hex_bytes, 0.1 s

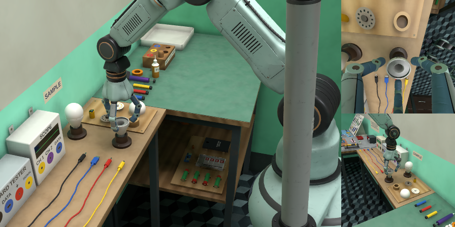R -159 741 1113, 0 100 -1, 74 0 -67, 65, tips 0 -40 146, 35 20 147, -35 20 147. Camera 828, 0 54 84, 100 0 0

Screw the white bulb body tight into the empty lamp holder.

800800800800800817B368008268007DC7EA8008247EA800
